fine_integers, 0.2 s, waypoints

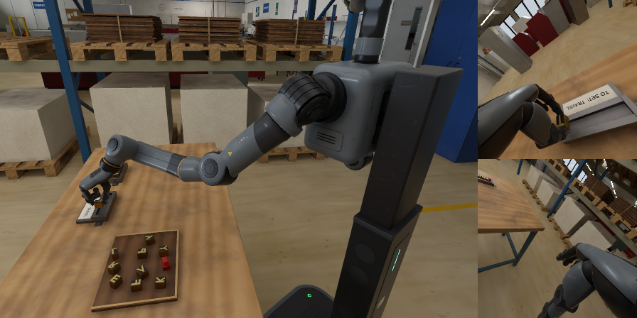R 431 -259 1064, 0 0 -100, 100 0 0, 96, tips 17 -13 122, 29 106 123, 6 107 125, -18 107 121. L 584 618 890, 1 -1 -100, -27 -96 1, 9, tips 16 -29 123, 25 -64 125, 6 -45 64, -13 -42 57. Base. Camera -326 781 1445, 68 -60 -43, -65 -76 2
43146,-25917,106427,-22214,-22211,8,9600,1684,-1272,12193,2906,10598,12349,560,10701,12461,-1797,10680,12108,58354,61818,89040,31065,-4202,156,938,1642,-2854,12312,2505,-6396,12456,560,-4487,6373,-1349,-4214,5658,0,0,0

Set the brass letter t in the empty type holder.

43145,-25951,106423,-22215,-22206,4,9600,1682,-1267,12195,2905,10594,12351,560,10697,12462,-1797,10676,12109,58262,61856,88998,31064,-4215,165,0,1957,-4236,11918,2408,-5011,12007,560,-4494,6373,-1326,-4136,5698,-4,0,-4
